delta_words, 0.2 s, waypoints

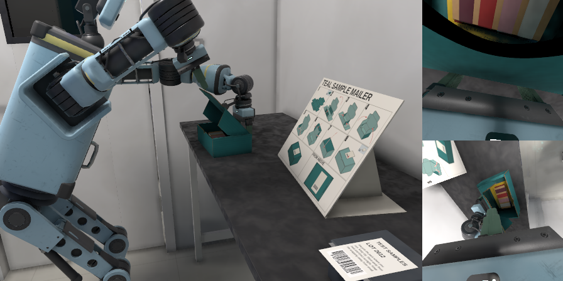R -30 149 1115, 39 90 21, -91 41 -5, 0. L 112 381 1252, 0 100 -1, -28 1 96, 104. Base. Camera 1235, -1 30 95, 100 5 0

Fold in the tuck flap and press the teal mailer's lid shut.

R left 4 down 5 away 32 tipnear 3 ccw 8 tipright 1 L right 0 tipaway 0 B500500500
